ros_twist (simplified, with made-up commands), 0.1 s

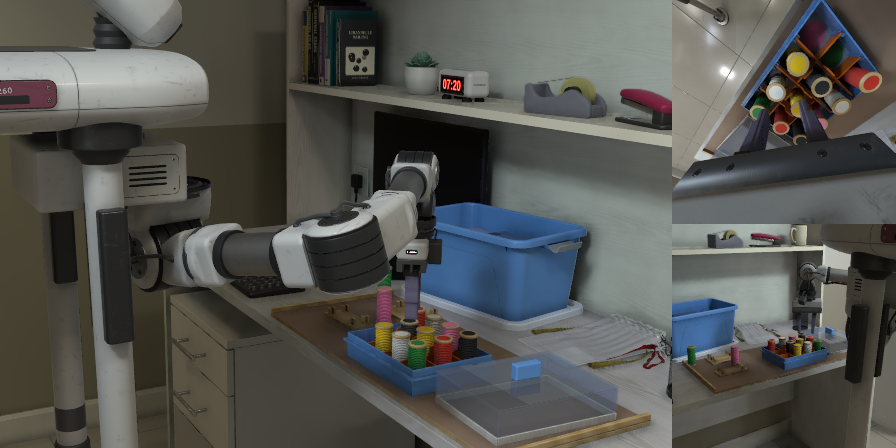R 622 -91 129, 0 0 -100, 60 80 0, 41. Base. Camera -170 -1272 579, 47 86 -22, 88 -48 1

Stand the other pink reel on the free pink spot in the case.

twist: {linear: {x: 0.092, y: 0.217, z: 0.004}, angular: {x: 0.00, y: 0.00, z: 0.00}}
gripper: {position: 0.041}
cmd_vel: {linear: {x: 0.000, y: 0.000}, angular: {z: 0.00}}
